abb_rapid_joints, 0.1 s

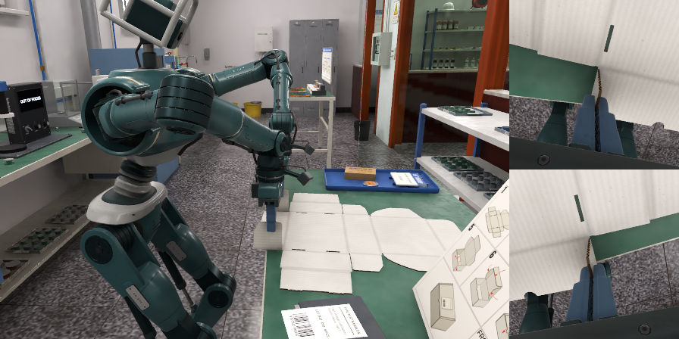R joints 107 43 -122 119 -89 66 -109, 384 -168 67, 0 1 -100, 3 -100 -1, 2. L joints 110 21 -125 113 100 -58 85, 377 69 65, -2 -1 -100, 3 -100 1, 2. Torso joints 363. Base. Camera 509 -1020 478, -18 94 -30, 98 18 -2
T_ROB_R: MoveAbsJ [106.5,42.6,-122.2,118.9,-88.9,65.5,-109.1], vmax, fine, tool0;
T_ROB_R: g_MoveTo 1.9;
T_ROB_L: MoveAbsJ [110.1,20.9,-124.9,112.7,99.8,-57.5,84.7], vmax, fine, tool0;
T_ROB_L: g_MoveTo 1.9;
Set_torso [362.9];
Set_base [0.0,0.0,0.0];

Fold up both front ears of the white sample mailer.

T_ROB_R: MoveAbsJ [106.4,42.3,-122.2,118.5,-88.6,65.8,-109.3], vmax, fine, tool0;
T_ROB_R: g_MoveTo 35.9;
T_ROB_L: MoveAbsJ [110.0,21.0,-124.8,112.5,99.8,-57.6,84.5], vmax, fine, tool0;
T_ROB_L: g_MoveTo 35.9;
Set_base [-0.1,-0.1,0.0];
